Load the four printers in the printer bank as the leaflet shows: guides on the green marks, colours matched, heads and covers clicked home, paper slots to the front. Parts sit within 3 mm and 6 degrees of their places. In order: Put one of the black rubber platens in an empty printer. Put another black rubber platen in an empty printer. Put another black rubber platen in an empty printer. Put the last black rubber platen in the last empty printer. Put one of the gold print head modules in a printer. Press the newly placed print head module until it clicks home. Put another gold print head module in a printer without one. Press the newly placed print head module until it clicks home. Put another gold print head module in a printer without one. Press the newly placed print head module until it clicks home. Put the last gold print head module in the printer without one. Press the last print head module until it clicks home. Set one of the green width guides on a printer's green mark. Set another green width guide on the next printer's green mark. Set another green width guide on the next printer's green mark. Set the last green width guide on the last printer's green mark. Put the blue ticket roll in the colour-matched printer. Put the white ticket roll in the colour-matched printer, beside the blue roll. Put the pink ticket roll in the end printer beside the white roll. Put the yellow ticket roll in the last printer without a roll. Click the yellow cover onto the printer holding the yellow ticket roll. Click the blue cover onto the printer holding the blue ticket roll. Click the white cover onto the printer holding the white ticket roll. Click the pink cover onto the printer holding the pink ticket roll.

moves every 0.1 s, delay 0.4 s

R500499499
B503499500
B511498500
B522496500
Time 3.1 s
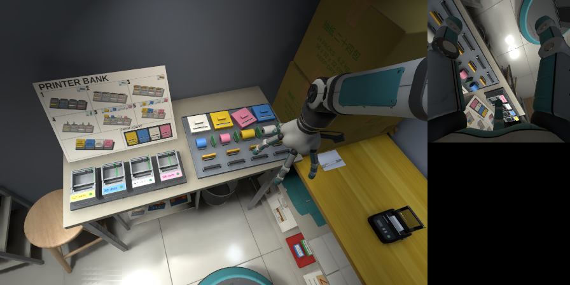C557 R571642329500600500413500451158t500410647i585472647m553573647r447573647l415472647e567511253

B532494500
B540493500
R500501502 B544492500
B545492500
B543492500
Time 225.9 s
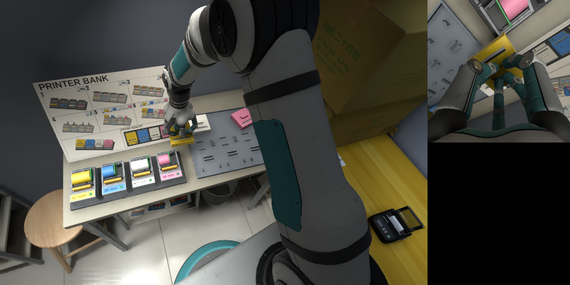C557 R486672367500600501471500596011t500487646i522492646m507511646r492511645l476492646e520534307

R452499474
R452499474
R451499475499500501500
R451498475
R452499475499499500500
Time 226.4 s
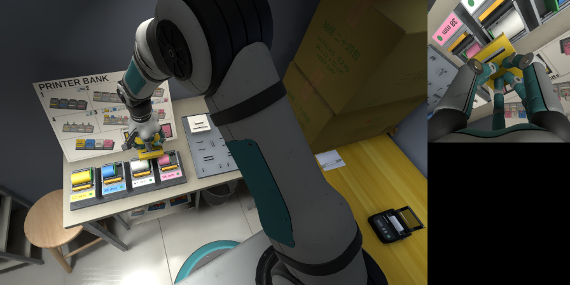C557 R460672351501600500471500596011t500487646i522492646m508511646r492511645l476492646e507535300

R452499475
R452499474
R453499475i479506488m493482488r507482489
R459499478
R467501481
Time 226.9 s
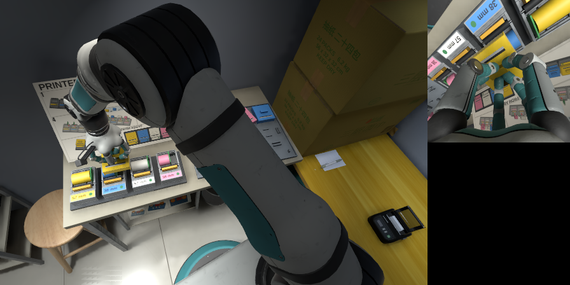C557 R433672337501600499470501595011t500487646i522492646m508511646r492511645l476492646e494540292

R477503486
R486504491
R494502497
hold
R502499499
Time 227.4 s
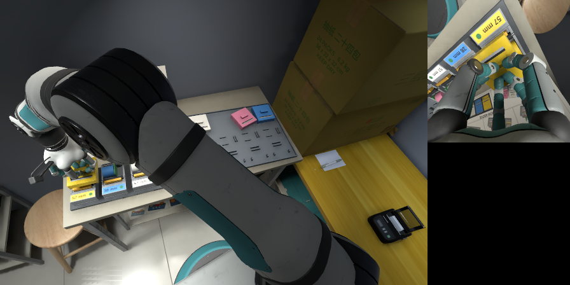C557 R411673324501600499470501595011t500487646i522492646m508511646r492511646l476492646e483549285

hold
hold
R502503500501500501500m494482489r506482489l523505488
R503507500501501501500
R503508500501501501500
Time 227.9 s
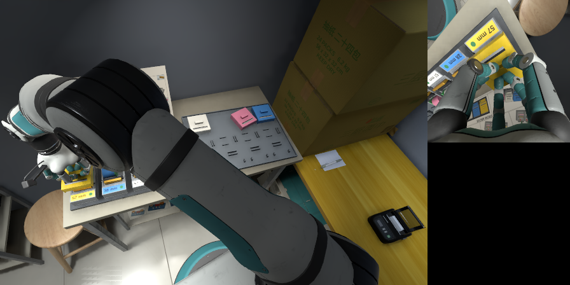C557 R408674323501600499470501595011t500487646i522492646m508511646r492511646l476492646e481552284

R502508500
R502508499
R502507499
R501507500
R501507500t500516490i478506487m495482489l523506487
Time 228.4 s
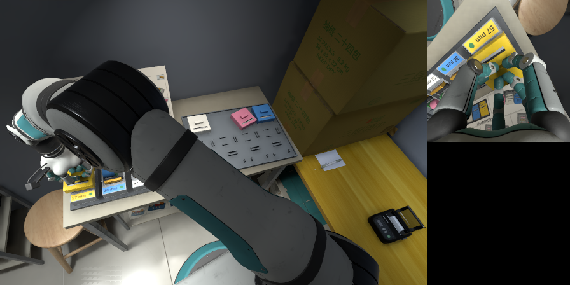C557 R409678323500600500471500596011t500487646i522492646m508511646r492511646l476491646e481553284

R501507500
R502506499
R502508499
R502510499
R502512499t500515491i480507489m487483486r512483487l521508489
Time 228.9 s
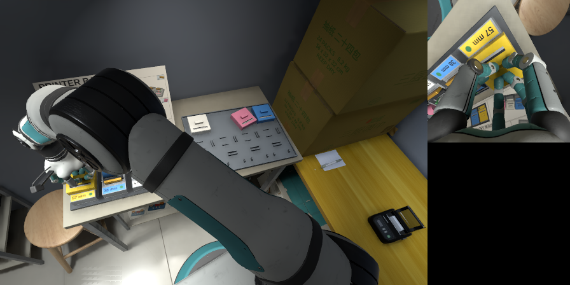C557 R409682323500600500471500596011t500487646i522492646m508511646r492511646l476491646e480555285

R502514499
hold
hold
R502509499
R502505499
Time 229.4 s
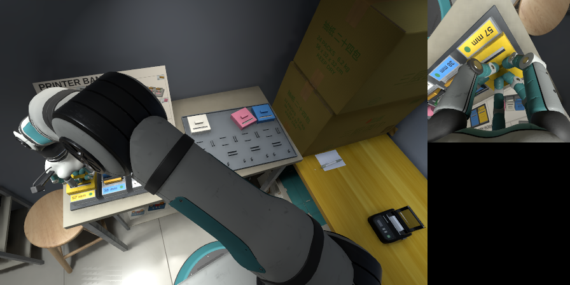C557 R409683323499600500471500596010t500487646i522492645m507511646r493511645l476491646e479557285

R502502499
R502499499
R502497499
R502496499
hold
hold
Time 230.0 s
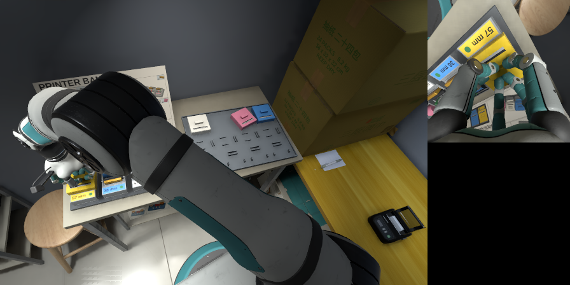C557 R409683323500600500471500596010t500487646i522492645m507511646r493511645l476492646e479557285

Rt500508496i489504495m494490494r506491494l512503495
Rt500499500i499500500m500499500r500499500l501500500
Ri501500500m501500500r499500500l499500500
Rm500500499r500500499
Rt500500499i500500499m500500499r500500499l500500499
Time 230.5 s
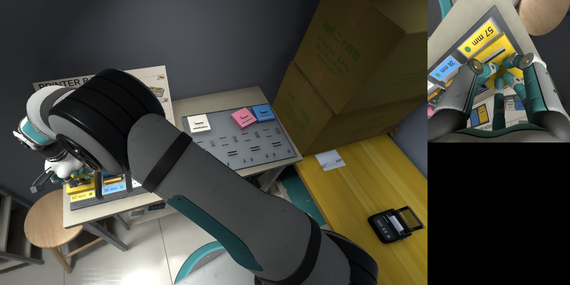C557 R409683323500600500471500596010t500487646i522492646m507511646r493511646l476492646e480556285

Rt500499499i500500499m500500499l499500499
Rt500494499i504498499m503503499r497503499l496498499
Rt500488501i509497500m508510499r492509500l492497500
Rt500489501m508509500r491510500
Rt500493501i505499501m506506501r494507501l496499501
Ri501500501r498503501l500500501
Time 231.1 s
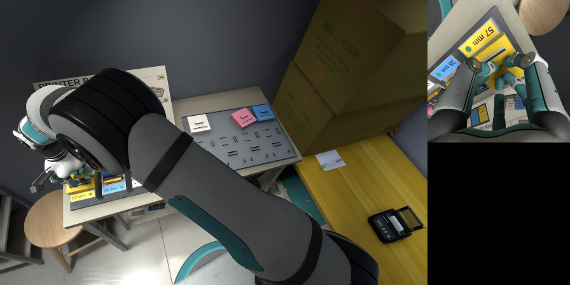C557 R409682323499600500471500596015t500485646i525492646m508514646r492514646l474492646e480555285

Ri499501501r500500501
R502495500i498501500l502501500
R502488499i497501500l503501500
R507484502t500498500i499500500m501502500r499501500l501500500
R517485508i499500500l501500500
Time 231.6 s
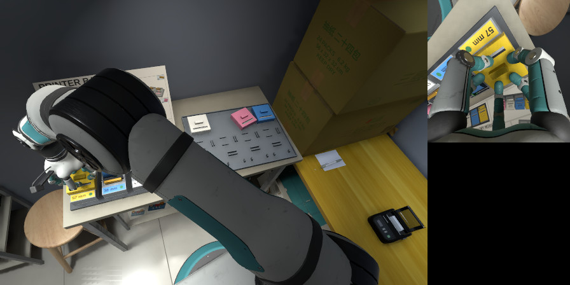C557 R409682323500600500471500596039t500473646i533489646m516522646r484523646l467489647e480556285

R531489515t500498500i499500500l501501500
R543494521i498501500r499501500l502501500
R549498524
R551499525
R551499525i499500500
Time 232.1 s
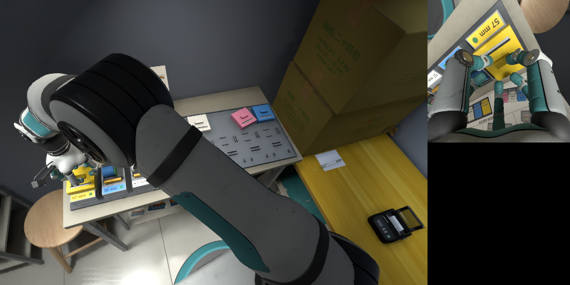C557 R413676326499600500471500596042t500471646i531490647m517524646r483524647l469490647e482551285

R551499525
R551499525
R551498525
R551499524
R551499525
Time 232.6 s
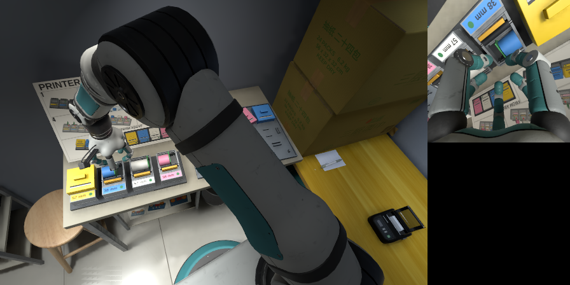C557 R439676340499600500471500596044t500470646i529491647m517524646r482524647l471491647e494541293

R551499525
R551499525
R551499525
R551499525
R551499525
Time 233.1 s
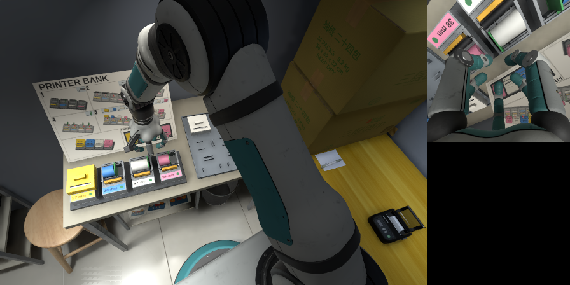C557 R465676355499600500471500596044t500470646i528491647m517524646r482524647l471491647e507536301

R551499525
R551499525
R550499525
R550499525
R551499524500501499500
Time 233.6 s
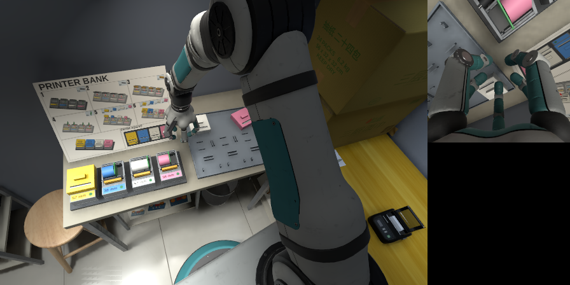C557 R492676369499600500471500596044t500470646i528491647m517524646r482524647l471491647e520535309

R551499524
R550500524
R550499525
R550499525
R550499525
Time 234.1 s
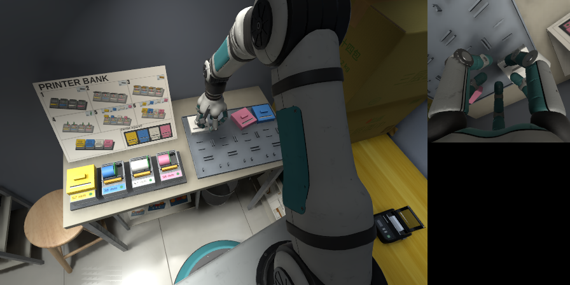C557 R519676384499600500471500596044t500470646i528491647m517524646r482524647l471491647e534538316

R550500524
R550500524
R550500524
R550501524
R549504524501501500500
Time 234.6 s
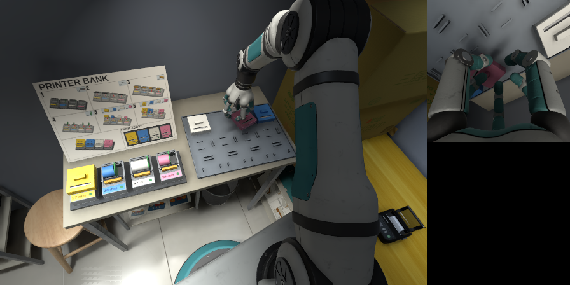C557 R545676399499600499471500596044t500470646i528491647m517524646r482524647l471491647e548544322

R544508522
R537513518
R526515512
R513515505
R505510501
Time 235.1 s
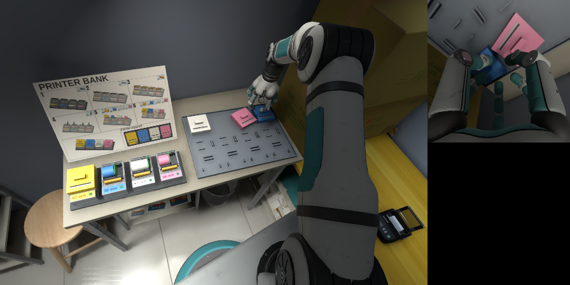C557 R572677414499600500472500596044t500470646i528491647m517524646r482524647l471491647e561557328

hold
hold
hold
R499499499
R499500499
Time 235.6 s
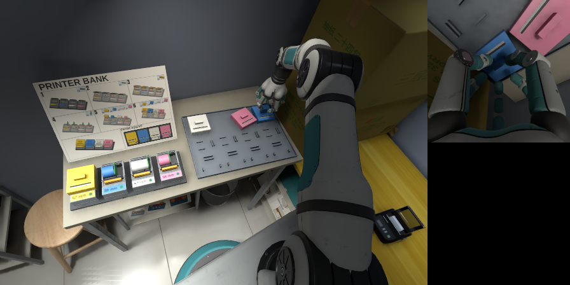C557 R581685419499600500472500596044t500470646i528491647m517524646r482524647l471491647e567571331

R498504499
R497509499500499499500
R498512499
R499513498
R500510498
R500506499501500500500
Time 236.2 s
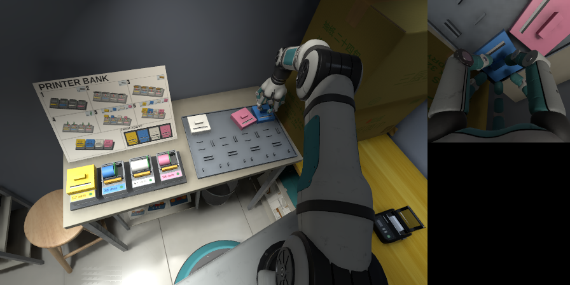C557 R581686419499600500472500596044t500470646i528491647m517524646r482524647l471491647e567571332

hold
hold
hold
Rt500503500i497501500m498497500r502497500l504501500
R500500498t500505500i495501500m498496500r503496500l505502500
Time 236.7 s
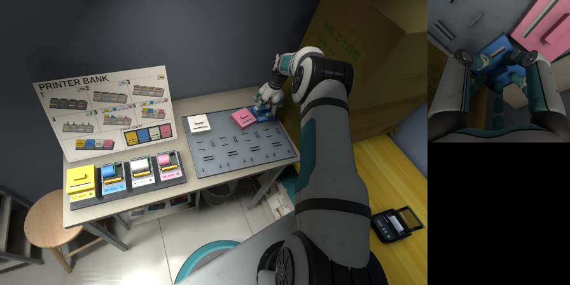C557 R580692419500600500471500596044t500470646i528491647m517524646r482524647l471491647e566576332

Ri495502500m497496500r503496500l505502500
Rt500505500i495502500m497496500r503495500l506502500
R499500499t500505500i499500500m497496500r503495500l506502500
Rt500505500m497496500r503495499l501500499
Rt500505500i500500499m497496500r504495500
Rt500505500m497496500r503496500
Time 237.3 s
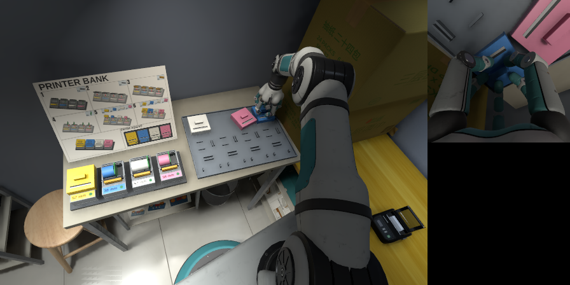C557 R581692419500600501471499596036t500474646i525492647m515521646r485521647l475492647e566576332

Rt500505500m497496500r503496500
Rt500505500m497496500r504495500
Rt500505500m497496500
Rt500500499m497495500r501499500
Rt500502499m499498499r502498498
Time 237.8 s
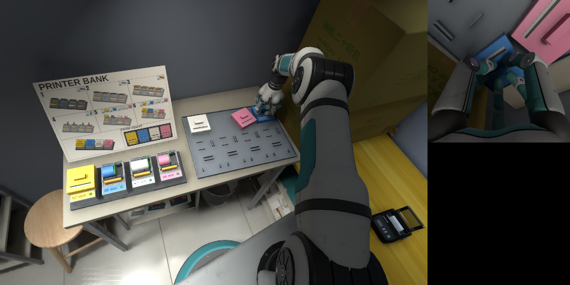C557 R581692419500600501471499596021t500482647i525492647m511516647r489515647l475492647e566576332

Rt500508496i491503496m495492494r507491494l509503496
Rt500514492i483506491m490486489r512484488l517505491
Rt500518490i478507488m487481485r514480485l523507488
Ri479506489r512480485
Rt500516491l521505489
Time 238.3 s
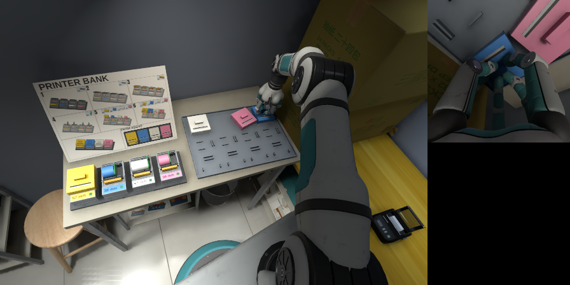C557 R581692419500600501471499596014t500484647i526492647m508512648r491512648l475492647e566576332

Rm489482486
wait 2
R499492498
R498484497
R493473495
R485467491i479504489r510480486
R472468484
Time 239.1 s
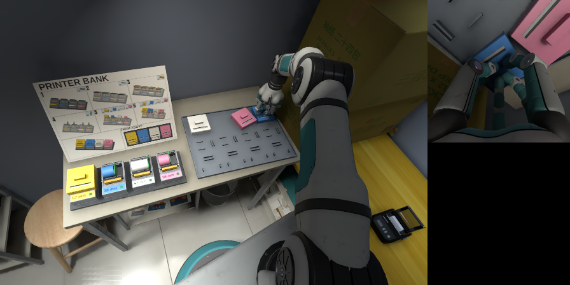C557 R580692419500600500471500596010t500487646i523493646m507511646r493511646l477493646e566576332

R460473477
R453480474
R452486473
R451491472
R451493472m490482487r509480486l522504488
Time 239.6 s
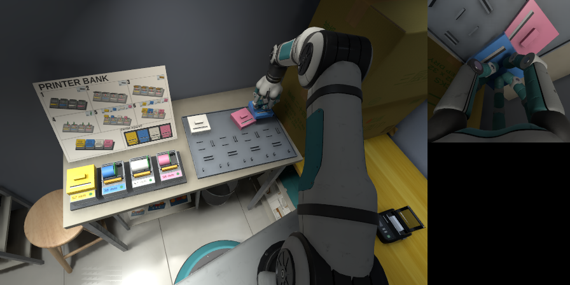C557 R572678414500600501471499596010t500486646i523493646m507511646r493510646l477493646e563561329

R451496472
R451498472
R451498472499499501500
R451498472
R451499472499500500500
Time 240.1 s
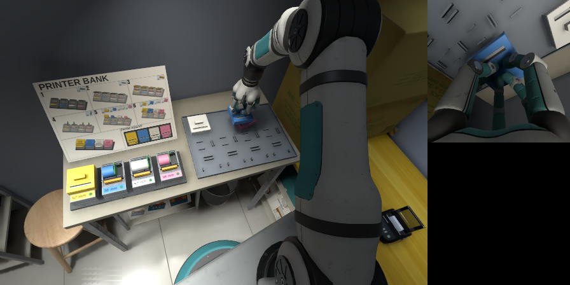C557 R546673398500600501471499596010t500486647i523493646m507510646r493510646l477493646e550543322

R451499472t500517490i479504489m491482487r508480487
R451499472
R451499472
R452499473
R452499473499500501500
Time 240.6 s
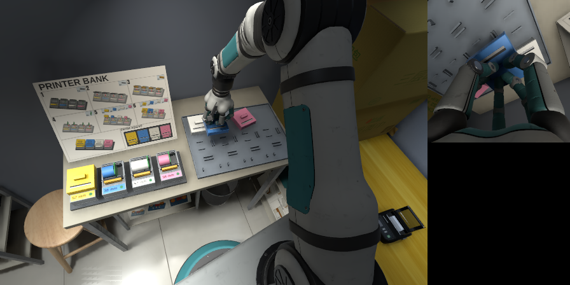C557 R522672384500600500471500596010t500486647i523493646m507510646r493510646l477493646e537536315

R452499472
R452499472
R452499472499499500500
R451499473m491483488r507481488
R451499473
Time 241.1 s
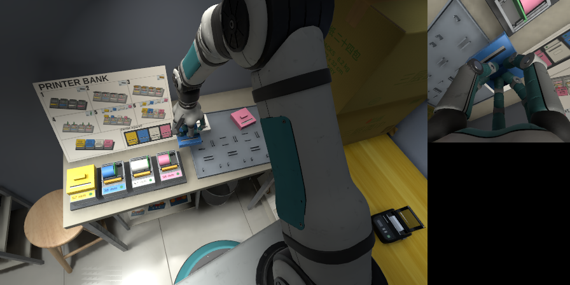C557 R493672367501600500471501596010t500486647i523493646m507510646r493510646l477493646e524533308

R452499472
R453499472
R453499473
R452498473
R454499474t500517489m492483488l523505487
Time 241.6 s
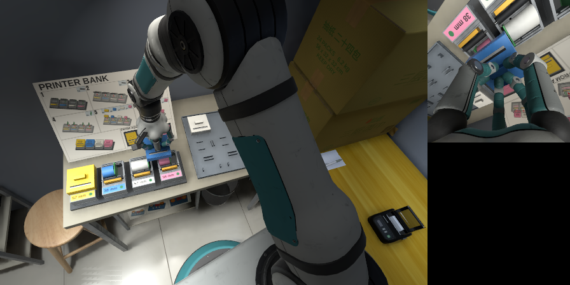C557 R467672351501600499470502595010t500486647i523493646m507510646r493510646l477493646e510533300

R459500477
R466501480
R476503486
R486504491
R495503496i478503489m493483489r506481489
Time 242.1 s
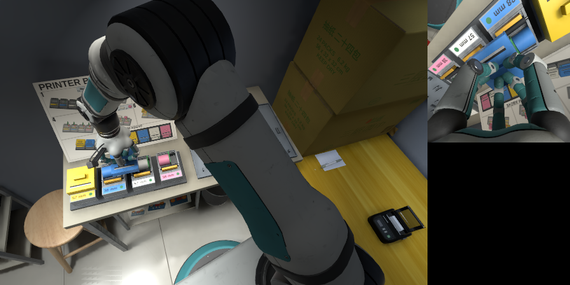C557 R441673336501600499470501595010t500486646i523493646m507510646r493510646l477493646e497537292

hold
hold
hold
hold
hold
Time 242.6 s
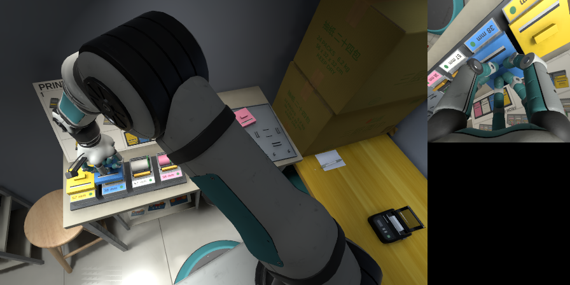C557 R432675330501600499470502595010t500486646i523493646m507510646r493510646l477493646e491541289

R503498500
hold
Rt500518489i478504488m493484489r504481489
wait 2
R502503500
R502507500
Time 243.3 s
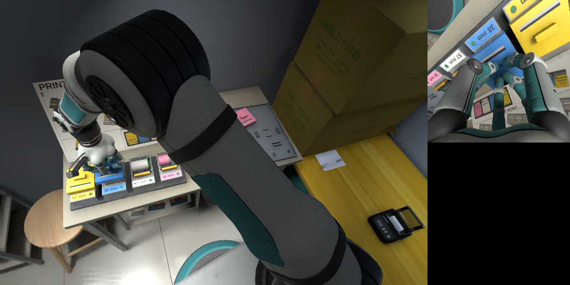C557 R432674330501600499470502595010t500486646i523492646m508510646r493510646l477493646e491540289

R502509500
R502509500
R502508500
R501507500
R501507500m493484490l523504487
R502507499
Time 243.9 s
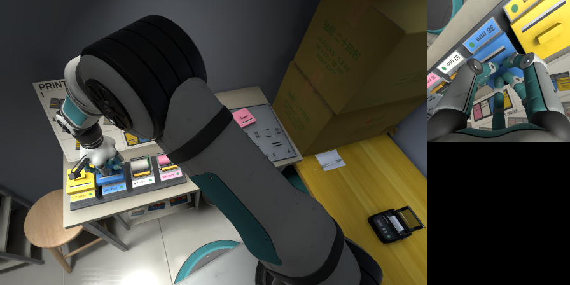C557 R432677331501600499470502595010t500486646i523492646m508510646r493510646l477492646e491542290

R502507500
R501507500m494485490r503482490
R501508499
R501511499
R501513499t500517490i479507488m487483486r513482485l521507488
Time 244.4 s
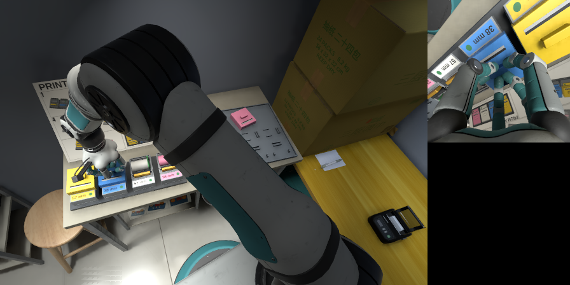C557 R432682331501600499470502595010t500486646i523492646m507510646r493510646l477492646e489545291

R502513499
R502514499
R502513499
R502509499
R502505499
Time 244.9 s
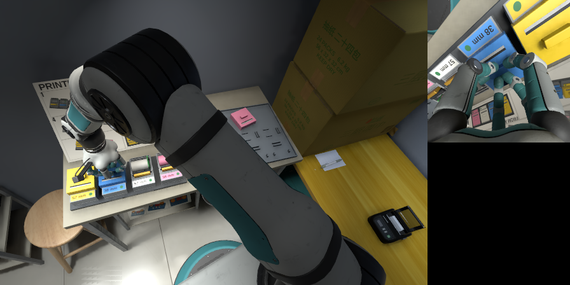C557 R432683331501600499470501595009t500486646i523493646m507510646r493510646l477493646e489546291

R502502499
R502499499
R501498500
R501497500
R501496499
hold
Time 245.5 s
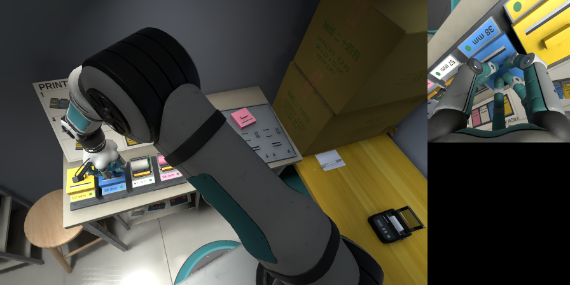C557 R432683331501600499470502595009t500486646i523493646m507510646r493510646l477493646e489546291

hold
Rt500509496i489503495m494491494r507490494l511503495
R501497500t500499500i499500500m500499500r500499500l501500500
Ri501500500m500501500r500500499l499500500
Rm500500499r500500499
Rt500500499i500500499m500500499r500500499l500500499
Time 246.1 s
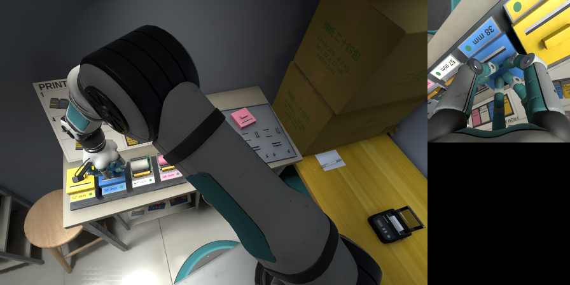C557 R432683331501600499470502595010t500486646i523493646m507510646r494510646l477493646e489546291

Rt500499499i501500499m501500499r500500499l500500499
Rt500495499i504498499m503504499r497504499l496499499
Rt500488500i508497501m509511500r491511500l491497500
R502499499t500490500i508497501
Ri505498501m506507501l495498501
Rt500498500i501499500l500499500
Ri499500500l502500500
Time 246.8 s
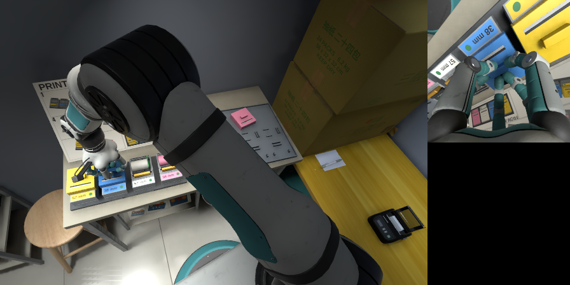C557 R432682331501600499470501595016t500482646i526492645m508513645r492512646l474492646e489545291

Ri498500500l503501500
Ri497501500
Rl503501500
Ri497501500l503501500
Ri497501500l503501500
Ri497501500l503501500
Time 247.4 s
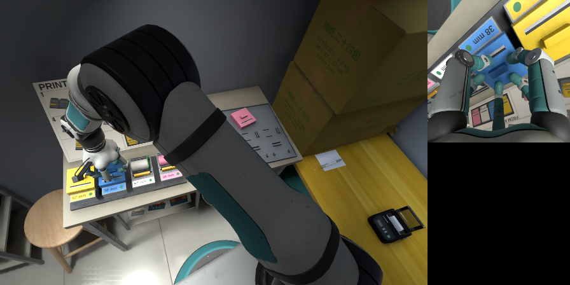C557 R432682331501600499470502595040t500472646i532490646m516522646r483523646l468490646e489545291

R501495500
R501489500
R506485502t500498500i501500500m501502500r499501500l498500500
R513484507
R523487515
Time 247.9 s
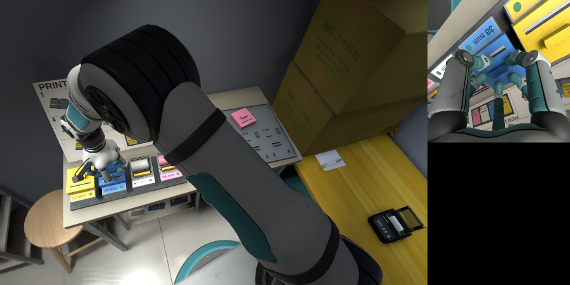C557 R432682331501600499470502595040t500472646i528491646m516522646r483523646l473491646e489545291

R534494522
R542498526501500500500
R545499527
R545499527
R546499526
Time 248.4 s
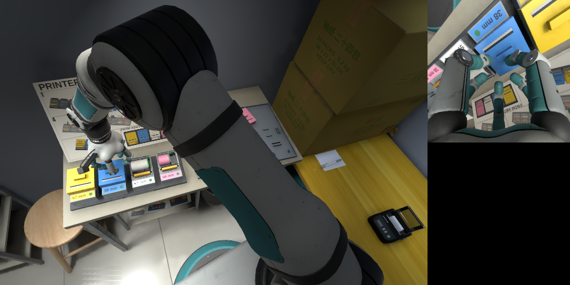C557 R439676336501600499470501595043t500470646i528491646m517524646r483524646l471491646e493540291

R546499526
R545499526500501500500
R545499527
R545499527
R544499528501500500500
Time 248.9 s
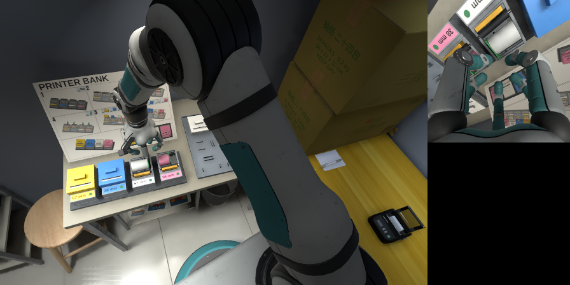C557 R462676351500600499470501595044t500470646i529491646m517524646r483524646l471491646e505537299

R543499530
R541500533
R539501535
R535503537
R530505539501501500500
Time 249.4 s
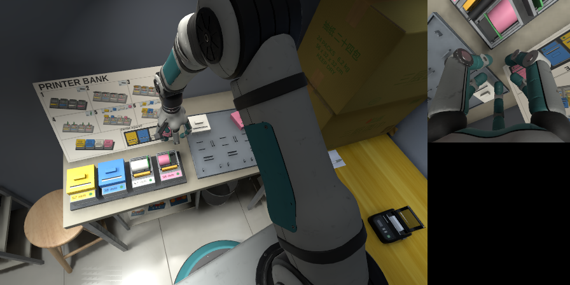C557 R485676367500600500471500596044t500470646i529491646m517524646r483524646l471491646e517536308

R523509537
R516513531
R510515522
R505514512
R502509503
